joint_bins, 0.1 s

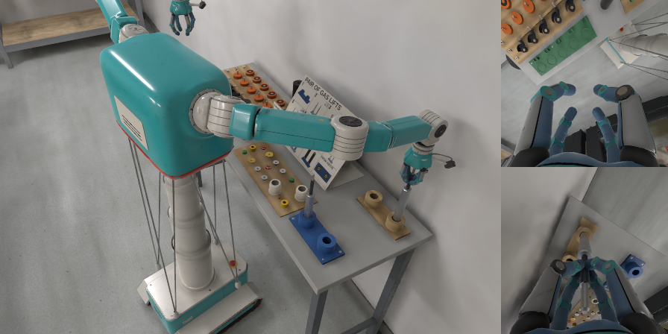R joints 64 70 -71 49 -83 80 19, 509 -601 234, 0 -1 -100, -89 46 0, 5, tips 0 -9 123, 10 0 123, 0 10 123, -9 0 123. L joints 79 106 -59 126 -65 95 -48, 307 402 438, 0 0 -100, 0 -100 0, 40, tips 0 27 123, 26 0 123, 0 -26 123, -27 0 123. Torso joints 585. Base. Camera -445 -1003 1120, 45 58 -67, 79 -62 -1

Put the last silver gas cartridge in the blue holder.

126 139 129 147 129 127 137 0 128 128 128 128 128 128 128 128 128 128 128 128 128 128 128 128 128 128 128 81 128 128 128 128 128 128 128 128 128 128 128 128 128 128 128 128
